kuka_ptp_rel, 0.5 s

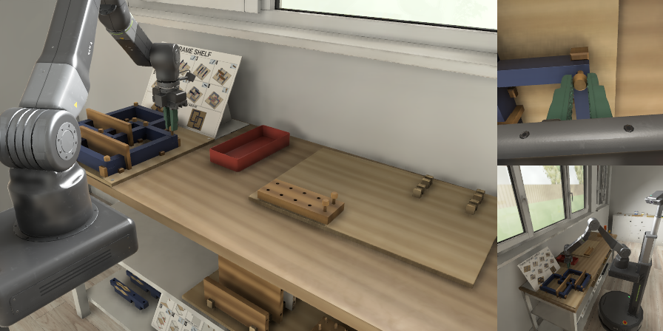R joints -30 53 75 1 51 29, 583 236 88, 0 2 -100, 1 -100 -2, 15. Torso joints 475. Base. Camera -284 -813 609, 69 58 -44, 64 -77 0

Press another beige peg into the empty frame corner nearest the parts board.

PTP_REL {A1 0.03, A2 1.99, A3 0.11, A4 0.05, A5 -2.07, A6 -0.09}
GRIP(0.2)
